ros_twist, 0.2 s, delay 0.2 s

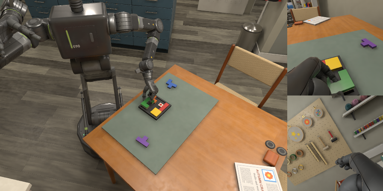R 441 -134 1396, 71 64 -27, 70 -69 18, 96, tips 15 -12 123, 21 106 124, 4 106 125, -13 107 122, -28 104 102. L 245 319 793, 32 -41 -85, -79 -62 0, 10, tips 15 -29 124, 15 -64 125, 7 -45 62, -10 -43 56, -22 -42 51. Base. Camera 1045 157 1751, -66 12 -74, 18 98 0

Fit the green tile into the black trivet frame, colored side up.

right_twist: {linear: {x: 0.000, y: 0.000, z: 0.000}, angular: {x: 0.00, y: 0.00, z: 0.00}}
right_gripper: {position: 0.096}
right_thumb: {thumb_x: 0.000, thumb_y: 0.000, thumb_z: 0.000}
right_index: {index_x: 0.000, index_y: 0.000, index_z: 0.000}
right_middle: {middle_x: 0.000, middle_y: 0.000, middle_z: 0.000}
right_ring: {ring_x: 0.000, ring_y: 0.000, ring_z: 0.000}
right_little: {little_x: 0.000, little_y: 0.000, little_z: 0.000}
left_twist: {linear: {x: 0.002, y: 0.001, z: -0.019}, angular: {x: 0.04, y: 0.04, z: -0.03}}
left_gripper: {position: 0.000}
left_thumb: {thumb_x: 0.000, thumb_y: 0.000, thumb_z: 0.000}
left_index: {index_x: 0.000, index_y: 0.000, index_z: 0.000}
left_middle: {middle_x: 0.000, middle_y: 0.000, middle_z: 0.000}
left_ring: {ring_x: 0.000, ring_y: 0.000, ring_z: 0.000}
left_little: {little_x: 0.000, little_y: 0.000, little_z: 0.000}
cmd_vel: {linear: {x: 0.000, y: 0.000}, angular: {z: 0.00}}
